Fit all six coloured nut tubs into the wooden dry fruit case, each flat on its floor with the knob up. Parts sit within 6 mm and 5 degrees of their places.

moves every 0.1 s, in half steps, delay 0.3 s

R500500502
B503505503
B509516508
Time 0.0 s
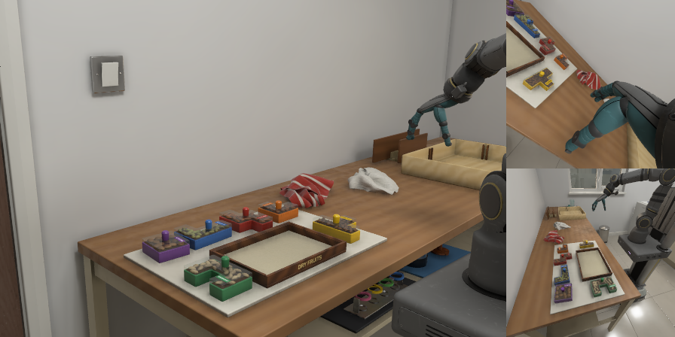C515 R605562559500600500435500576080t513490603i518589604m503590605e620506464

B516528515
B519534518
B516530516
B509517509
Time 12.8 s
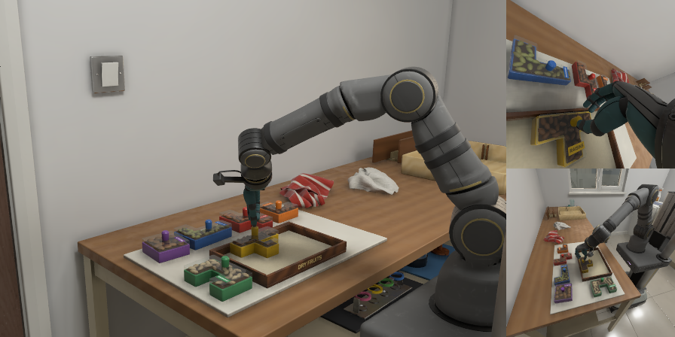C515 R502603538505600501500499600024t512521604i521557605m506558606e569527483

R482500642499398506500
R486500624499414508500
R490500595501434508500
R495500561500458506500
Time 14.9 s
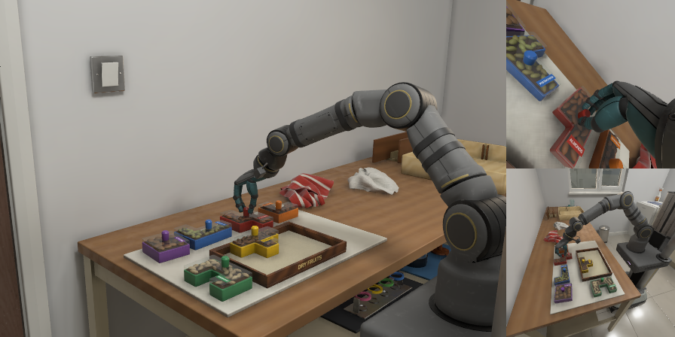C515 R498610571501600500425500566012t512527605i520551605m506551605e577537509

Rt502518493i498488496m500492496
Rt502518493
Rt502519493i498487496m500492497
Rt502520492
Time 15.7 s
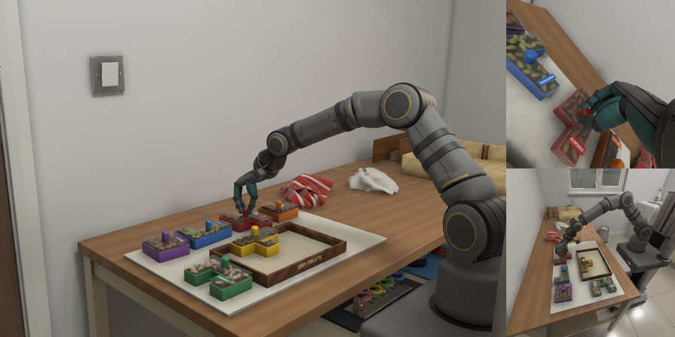C515 R498610571500600500425500566007t513530604i520550605m505549604e577537509

R501426462t502514495m500495498e524466470
R502406426t502513496i497491497e532448445
R505402387500498500500e538434421
R506420357500496500500t502513496
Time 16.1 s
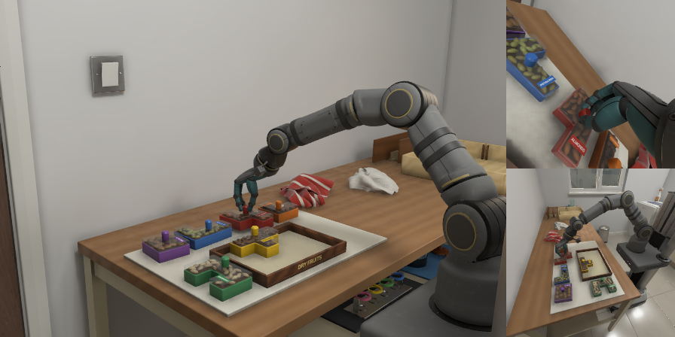C515 R498607570500600500425500566007t512529604i521550605m505549604e577536509

R507448337t501512496m500496498
R508474329500496498500t501511496
R508490325500496498500i499491497
R508504335m500497499
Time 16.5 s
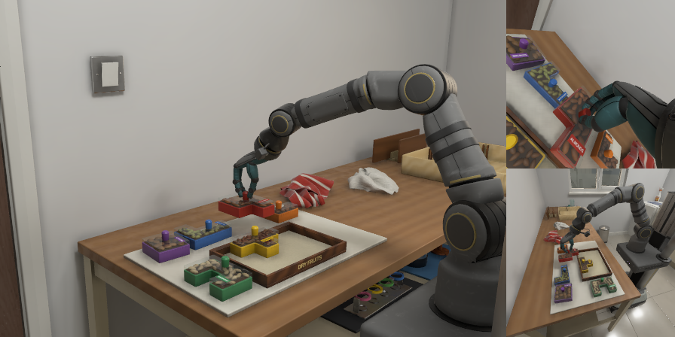C515 R498594554500600501424500565008t513529604i520550606m505549605e582527499

R508518355
R507530389498498500500
R504538427t502512496i498491496m500496498
R503534460498498500500
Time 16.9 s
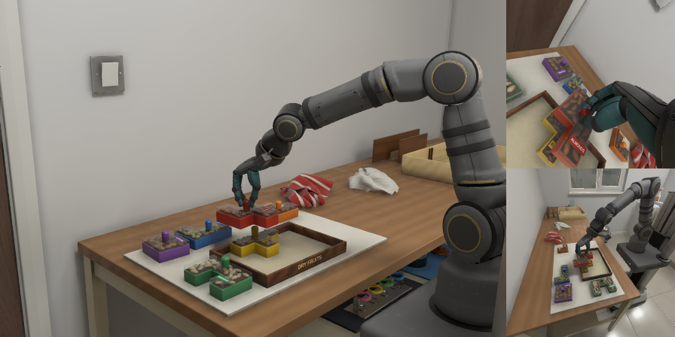C515 R499592528501600501423500563008t512529604i521550606m505549605e587520483

R501524482
Rt502513496
Rt502515495i497490497m500495498
Ri497490496
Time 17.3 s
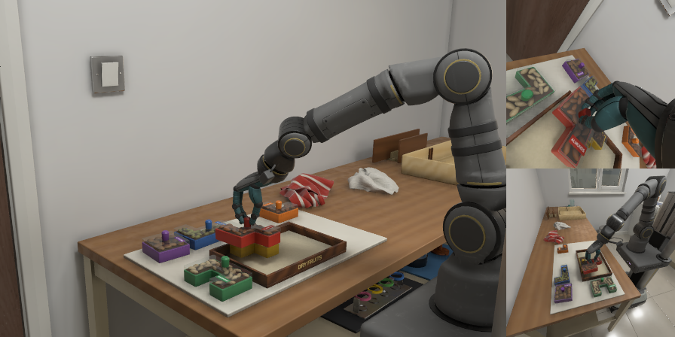C515 R499597516500600501422500563008t512529604i521550605m505549605e589519477

hold
Rt502514495
hold
hold
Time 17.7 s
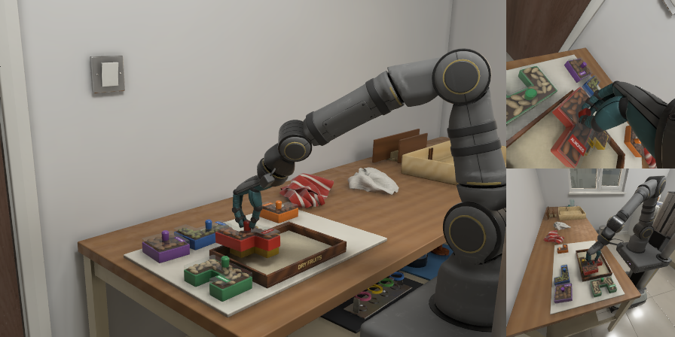C515 R499598516501600500422500563008t512529604i520550605m505549605e588519478

R502500502502504502500
R502502502502510504500
R502506502
R500508502
R500512502
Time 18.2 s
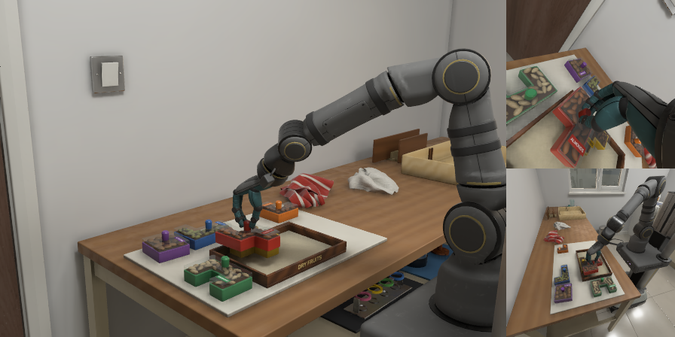C515 R499598516500600501422500563008t512529604i520550605m505549605e588519478

R500516502
R502518502
R502522504
R502524504
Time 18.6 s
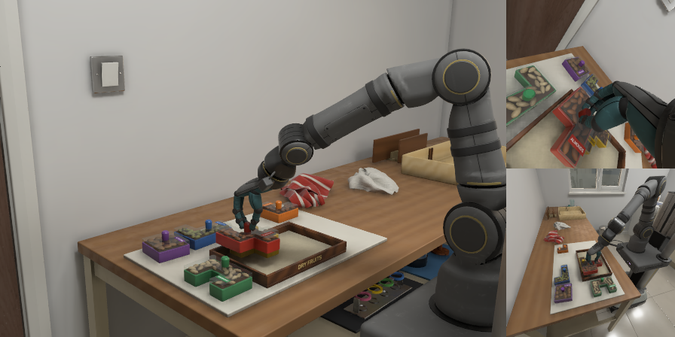C515 R499600516499600502425498566008t512529604i520550605m505549605e588519478

R502528504
R500528502
R498528502
R498522502
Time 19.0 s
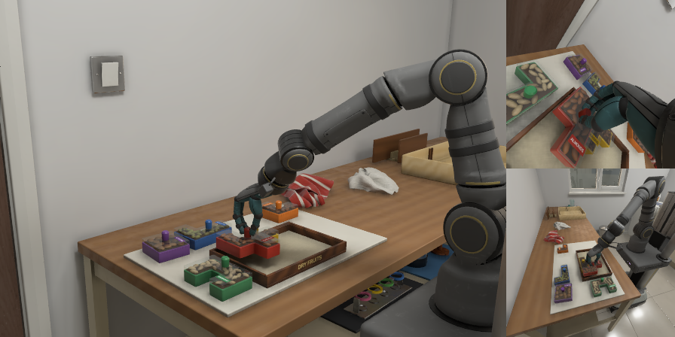C515 R499603516499600502425498566008t512529604i520550605m505549605e587519479

R500518502
hold
hold
hold
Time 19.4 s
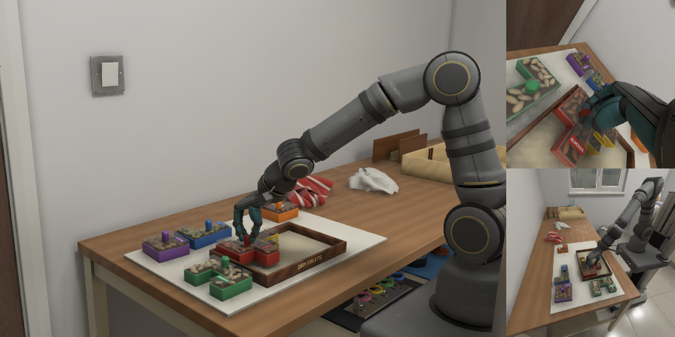C515 R499607516499600502425498566008t512529604i520550605m505549605e585520480

R500500502
hold
hold
Rt502511496i499492497m500496498
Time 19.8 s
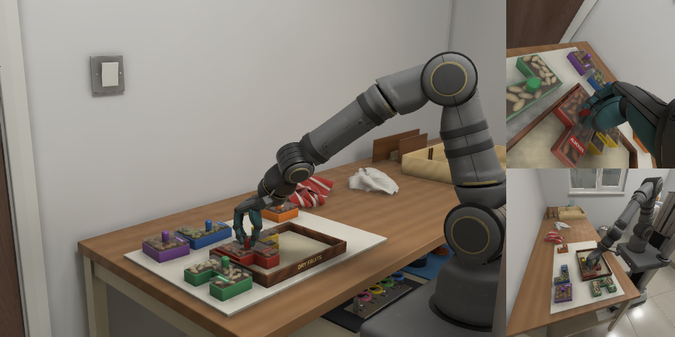C515 R499609516499600502425498566008t512529604i520550605m505549605e584520480

R500496502t501504499i500497499m500499499
Rt500499500i500501500m500501500
R500494500t500499500i499501500m500502500
R502490500t500498500i499502500m500502500
R500482500t500498500i499502500m500502500
